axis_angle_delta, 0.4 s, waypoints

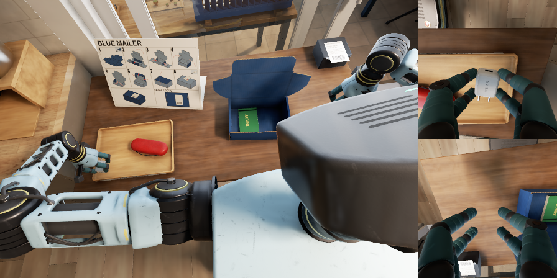R 408 -247 210, 0 0 -100, 2 100 0, 32, tips 19 -24 131, 19 24 131, -19 24 131, -19 -25 131. L 278 623 86, 0 1 -100, -6 100 1, 29, tips 19 23 131, 19 -22 131, -19 -25 131, -19 20 131. Base. Camera 29 130 859, 40 9 -91, -1 -99 -10

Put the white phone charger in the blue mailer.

right position: 0.1 0.0 0.0; gripper: 3.2; thumb: 0.0 0.0 0.0; index: 0.0 0.0 0.0; middle: 0.0 0.0 0.0; ring: 0.0 0.0 0.0
left position: 3.7 -13.8 3.1; rotation: -0.01 0.00 1.00 17.4; gripper: 1.5; thumb: 0.0 -1.0 -0.3; index: 0.0 1.7 -0.6; middle: 0.0 1.7 -0.5; ring: 0.0 -1.6 -0.6
base: 0.0 0.0 0.0
